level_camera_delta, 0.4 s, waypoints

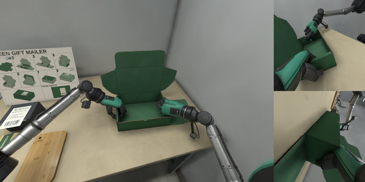R 150 449 393, -8 40 91, -100 1 -10, 0, tips 14 39 125, 23 52 126, 6 52 124, -10 43 56, -22 42 51. L -88 478 314, 14 96 -23, -97 9 -21, 4, tips 15 -38 123, 18 -56 124, 5 -58 122, -13 -60 121, -28 -65 109. Base. Head -10 38. Camera 504, 1 68 74, 100 -1 0

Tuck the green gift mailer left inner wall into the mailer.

R500509501505498501500t504527488i497487495m499491495r500500500l500500500 L500519502500499499496t505467482i502519492m500504499r501503499l501503500 B500500500 E500500
